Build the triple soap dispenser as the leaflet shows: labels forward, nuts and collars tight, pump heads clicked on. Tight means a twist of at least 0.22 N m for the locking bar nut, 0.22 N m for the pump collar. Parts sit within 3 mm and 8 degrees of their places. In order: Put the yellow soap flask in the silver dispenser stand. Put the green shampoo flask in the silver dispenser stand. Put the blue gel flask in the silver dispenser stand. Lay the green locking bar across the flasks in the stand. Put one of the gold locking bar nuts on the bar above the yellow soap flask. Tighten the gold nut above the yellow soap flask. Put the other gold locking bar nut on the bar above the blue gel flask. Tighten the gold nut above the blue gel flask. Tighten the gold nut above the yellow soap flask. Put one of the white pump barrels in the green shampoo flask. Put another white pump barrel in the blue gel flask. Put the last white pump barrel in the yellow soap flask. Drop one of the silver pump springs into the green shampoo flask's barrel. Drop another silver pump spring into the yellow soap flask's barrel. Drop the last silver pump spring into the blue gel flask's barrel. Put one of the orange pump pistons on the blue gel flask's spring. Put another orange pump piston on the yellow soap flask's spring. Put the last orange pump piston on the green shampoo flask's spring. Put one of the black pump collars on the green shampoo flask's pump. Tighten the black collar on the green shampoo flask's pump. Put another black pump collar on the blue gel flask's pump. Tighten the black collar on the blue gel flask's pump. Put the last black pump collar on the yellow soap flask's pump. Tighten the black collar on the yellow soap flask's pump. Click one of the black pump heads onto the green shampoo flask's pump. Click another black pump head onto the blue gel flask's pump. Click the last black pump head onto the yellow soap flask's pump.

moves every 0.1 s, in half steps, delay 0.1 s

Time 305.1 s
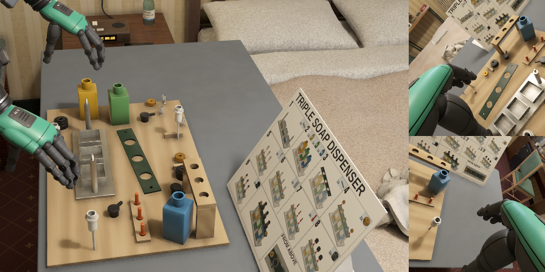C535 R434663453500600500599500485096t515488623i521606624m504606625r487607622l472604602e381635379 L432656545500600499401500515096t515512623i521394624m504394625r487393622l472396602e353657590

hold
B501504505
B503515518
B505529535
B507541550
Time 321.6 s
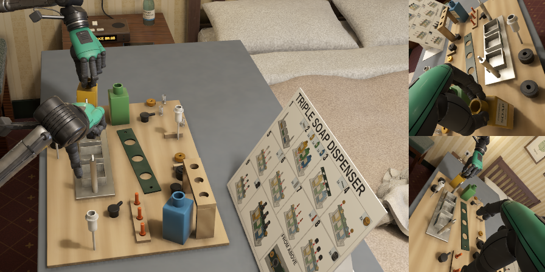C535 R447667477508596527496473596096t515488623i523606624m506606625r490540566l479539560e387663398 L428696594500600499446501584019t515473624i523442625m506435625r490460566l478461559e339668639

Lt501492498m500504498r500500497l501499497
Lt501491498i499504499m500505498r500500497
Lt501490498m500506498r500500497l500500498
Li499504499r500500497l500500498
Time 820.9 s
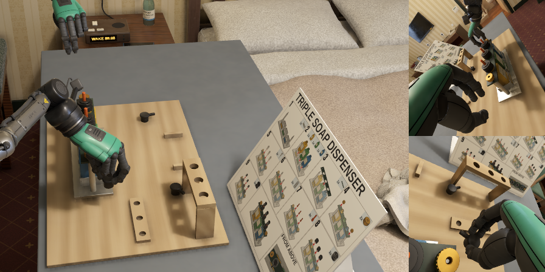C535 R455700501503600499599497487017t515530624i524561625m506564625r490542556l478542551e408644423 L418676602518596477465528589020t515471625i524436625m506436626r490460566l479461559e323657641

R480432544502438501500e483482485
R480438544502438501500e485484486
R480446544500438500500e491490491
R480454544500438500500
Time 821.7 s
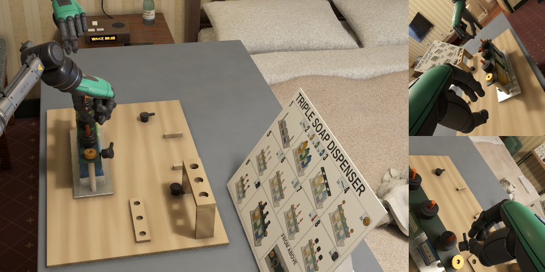C535 R446677520502600501571497571000t516542621i523555624m506557623r490543556l478542551e405640420 L418676602517596477465528589020t515471625i524436625m506436626r490460566l479461559e323656641

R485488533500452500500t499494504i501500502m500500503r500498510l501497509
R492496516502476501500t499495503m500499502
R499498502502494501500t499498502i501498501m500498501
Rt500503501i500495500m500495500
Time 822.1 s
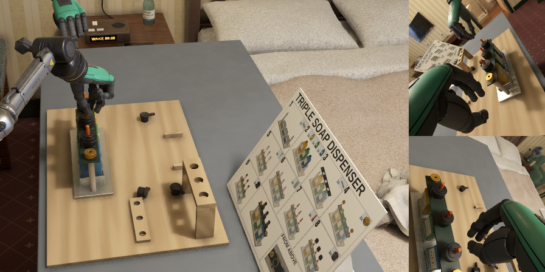C535 R444675525502600502549497587003t515538624i524555626m506557625r490540565l479539559e408641423 L418676602517596477465528589020t515471625i524436625m506436626r490460566l479461559e323657641

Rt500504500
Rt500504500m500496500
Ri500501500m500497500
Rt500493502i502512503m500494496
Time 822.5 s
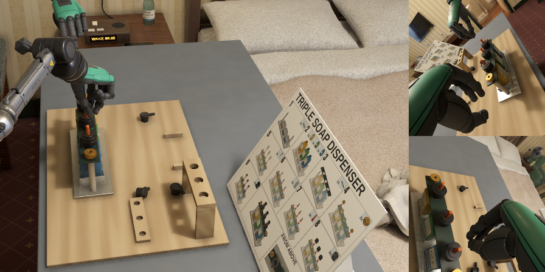C535 R444675525502600502549497587000t515541625i524551626m506552625r490541566l479539560e407641423 L418676602518596477465528589020t515471625i524436625m506436626r490460566l479461559e323657641

Rt500478503i500528504m499487479
Rt498458500i495541500m499488462
Rt501459498i493536497m500497461
Rt501469496m501505473
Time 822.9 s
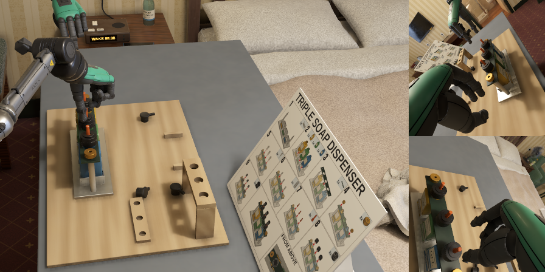C535 R444675525502600502549497587035t514511627i522585629m505538594r490541566l479539560e407641423 L418676602517596477465528589020t515471625i524436625m506436626r490460566l479461559e323657641

Rt501484496i495516495
Rt500493498m501502495
hold
hold
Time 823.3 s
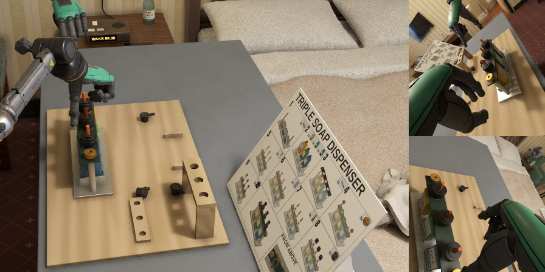C535 R444675525502600502549497587069t515488623i516602625m506543575r490541566l479539560e407641423 L418676602517596477465528589020t515471625i524436625m506436626r490460566l479461559e323657641

R504504497500506500500t500506501i500499500
R510510494500514500500t500512501i500493500
R519518489500526500500t500513501i500490500
R528526485500538500500t500513500i500492499
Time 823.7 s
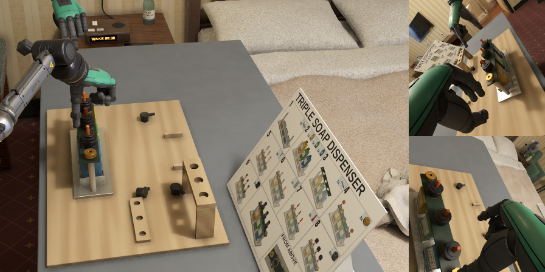C535 R446676524502600502555497584058t515497624i516595626m506543574r490541566l479539560e407641423 L418676602517596477465528589020t515471625i524436625m506436626r490460566l479461559e323657641

R536534483499548502500t499513500i499491499
R541542478497556501500t499513500i499488500
R543546477498562499500t500513500i500487500e507492517
R545550478498562499500t500511500i500488500e510492521
